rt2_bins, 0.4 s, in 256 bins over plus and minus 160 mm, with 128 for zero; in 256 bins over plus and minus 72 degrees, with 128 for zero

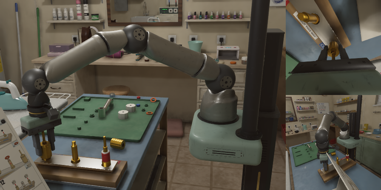R 567 428 80, 0 0 -100, 46 89 0, 35. Base. Camera 48 1176 538, 24 -92 -32, -97 -24 -3

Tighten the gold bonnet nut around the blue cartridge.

0 128 128 128 128 128 47 196 128 128 128
